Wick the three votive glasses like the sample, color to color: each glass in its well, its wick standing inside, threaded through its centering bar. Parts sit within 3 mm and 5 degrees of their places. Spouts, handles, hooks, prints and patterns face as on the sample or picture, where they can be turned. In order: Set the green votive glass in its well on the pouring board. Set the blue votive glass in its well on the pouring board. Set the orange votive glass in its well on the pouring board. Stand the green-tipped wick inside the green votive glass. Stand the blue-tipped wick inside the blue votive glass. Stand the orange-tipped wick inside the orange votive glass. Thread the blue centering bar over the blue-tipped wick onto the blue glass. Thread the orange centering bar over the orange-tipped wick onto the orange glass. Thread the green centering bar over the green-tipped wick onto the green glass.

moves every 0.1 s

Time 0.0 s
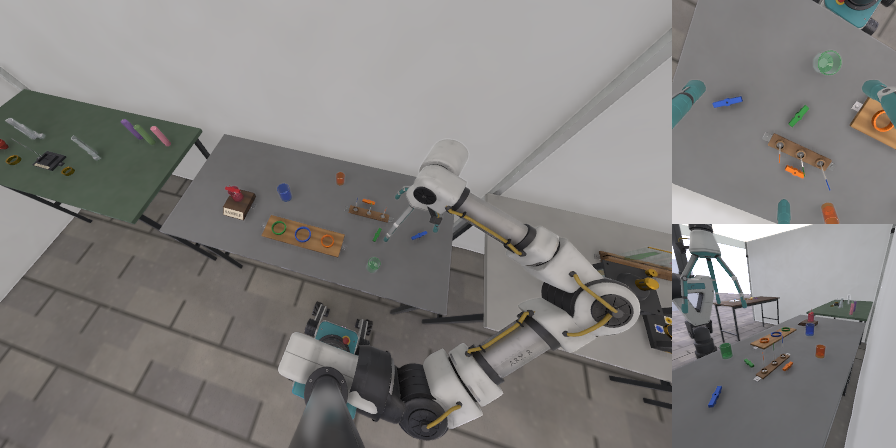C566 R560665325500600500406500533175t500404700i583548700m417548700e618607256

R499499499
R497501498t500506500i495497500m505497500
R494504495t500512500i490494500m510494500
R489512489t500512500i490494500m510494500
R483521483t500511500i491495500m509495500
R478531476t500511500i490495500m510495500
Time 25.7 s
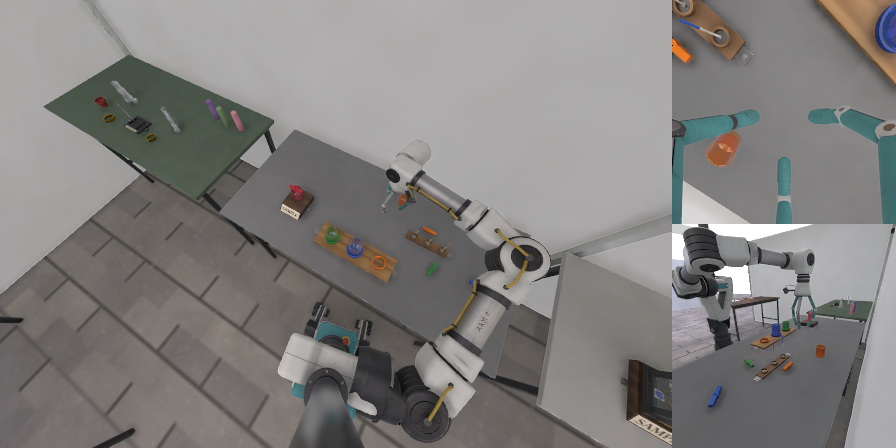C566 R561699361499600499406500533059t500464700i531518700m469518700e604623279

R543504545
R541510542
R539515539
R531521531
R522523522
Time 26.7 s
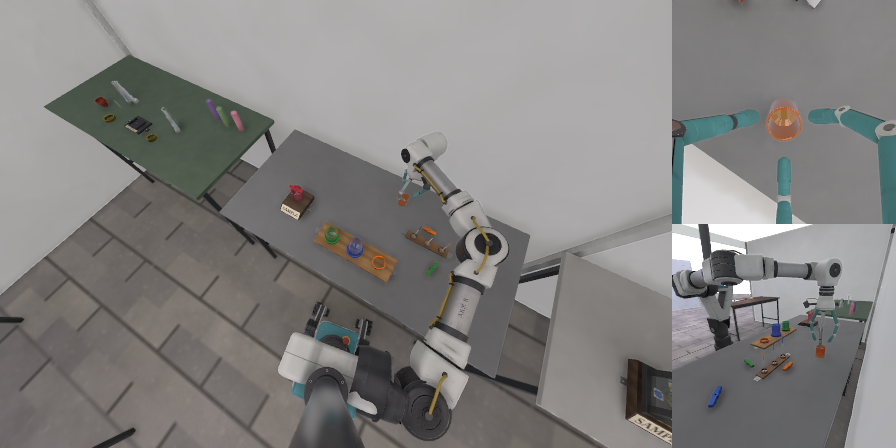C566 R581711381500600500406500533059t500464700i531518700m469518700e594635289

hold
hold
R498505499
R499512499
R499520499
R499523499
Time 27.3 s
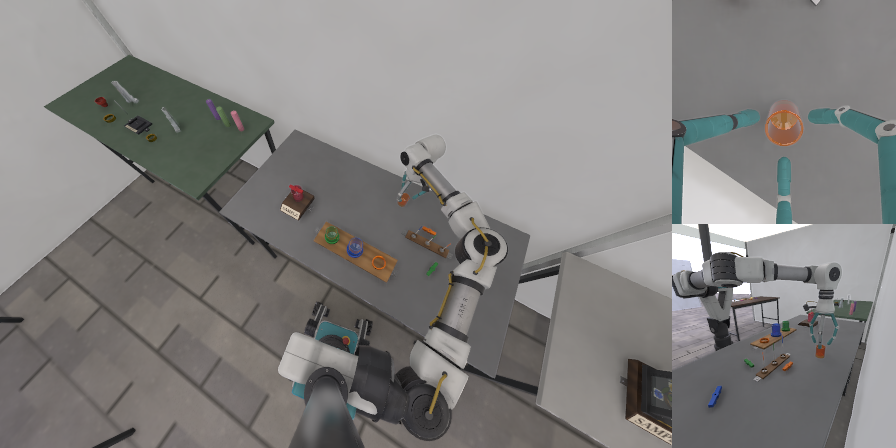C566 R581715381500600500406500533059t500464700i531518700m469518700e595637290

R498519499
R498513499t500503500i497499500m503498500
R499506499t500505500i495497500m505497500
R499503499t500505500
Rt500505500i495497500m505497500
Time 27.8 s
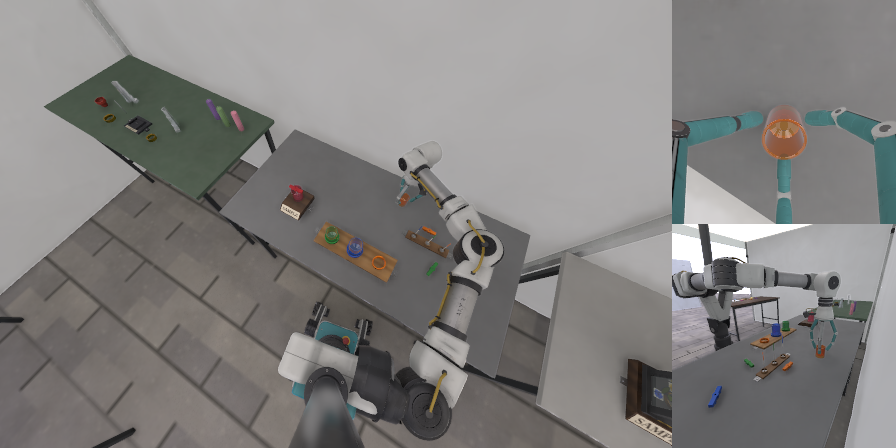C566 R581722381500600500406500533049t500469700i527515700m473516700e595641290

Rt500505500i495497500m505497500
Rt500505500i495497500m505497500
Rt500505500i495497500m505497500
Rt500502499i497498499m504498499
Rt500506498i491495497m509495497
Rt500510497i486492495m514492495
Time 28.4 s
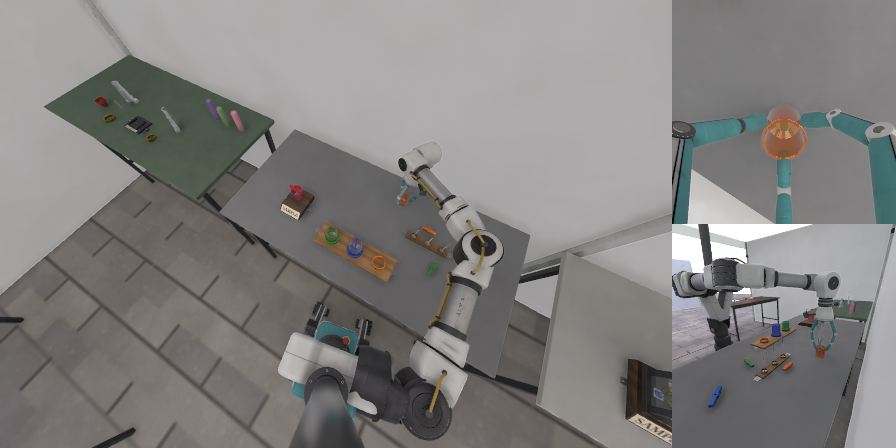C566 R581722381500600500406500533039t500474699i523513700m477513700e595641290

R498498499t500511497i485492495m515491495
R498493498m515492495
R497487496
R494481488
R488477476e519483485
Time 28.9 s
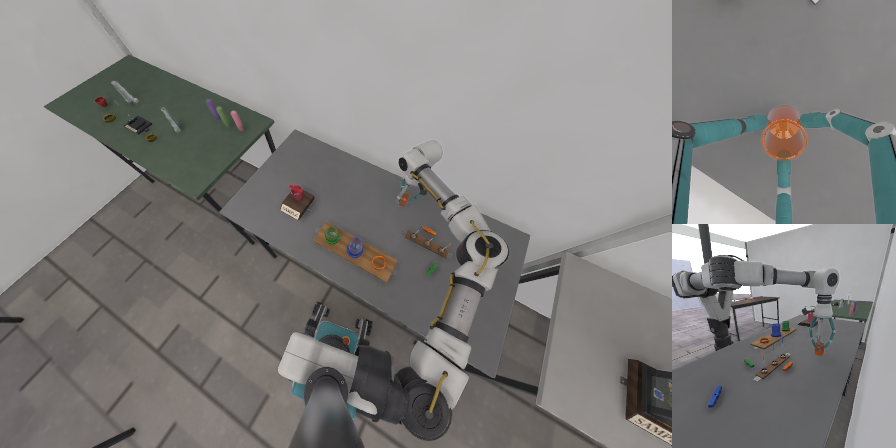C566 R580718379500600500406500533038t500475699i523512699m478513700e596639288

R482476462e529479476
R477477450e533478471
R473479443e532481470
R472482440e530484469
R471484439e525486472
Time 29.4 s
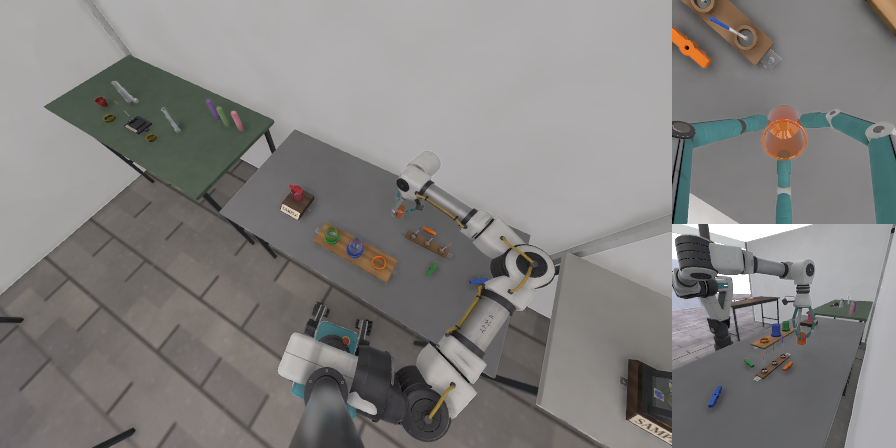C566 R569709356501600501406500533038t500475699i523512699m478513700e610629276

R471485439e522487473
R470487439e520489474
R470488439e516490477
R470490439i484493495e514492478
R470493439e512493481
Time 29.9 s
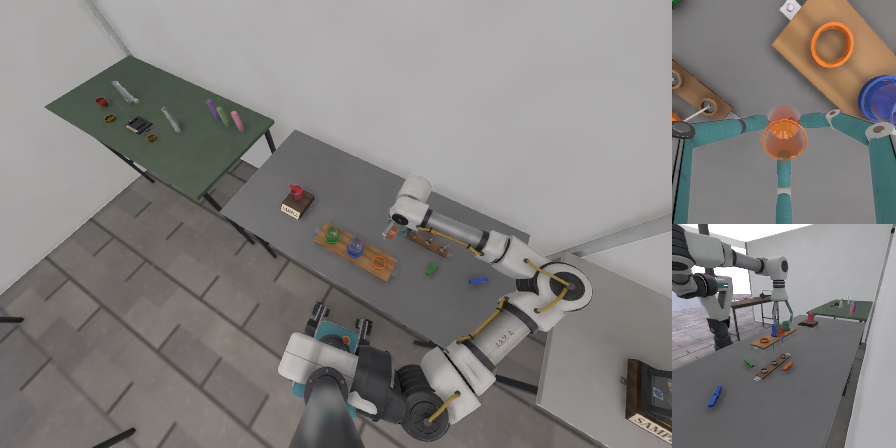C566 R557704330501600501406500533038t500475699i523513699m478513700e619623264

R471499440e511496483
R473504443e509498486
R477512452e508502490
R483519464e504506497
R489520479
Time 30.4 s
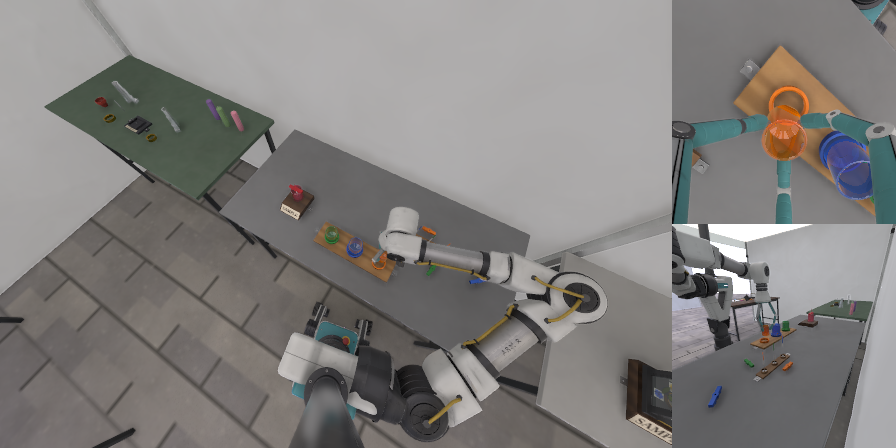C566 R547709309500600501406500533038t500475699i522513699m478513700e622622259

R493517489
R497509496
hold
hold
hold
